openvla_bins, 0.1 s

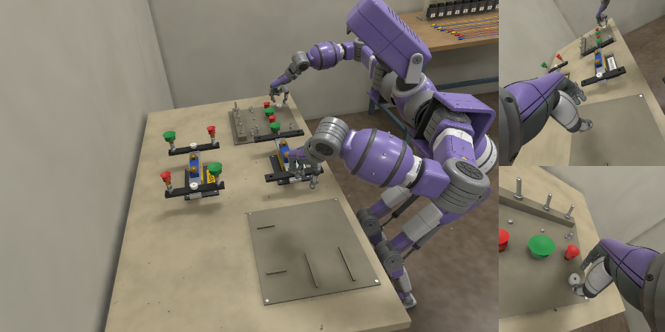R 144 -319 1703, 9 79 60, -92 -16 35, 21, tips 15 21 124, 15 72 125, 7 43 74, -10 41 66. L 157 35 974, 9 80 60, 50 48 -72, 42, tips 15 -18 124, 24 -75 126, 6 -75 125, -10 -40 66. Base. Camera 825, -9 -79 -60

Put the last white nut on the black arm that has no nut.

129 132 131 128 129 129 56 128 128 128 128 128 128 128 128 128 128 128 128 128 128 128 128 128 128 110 128 128 128 128 128 128 128 128 128 128 128 128 128 128 128
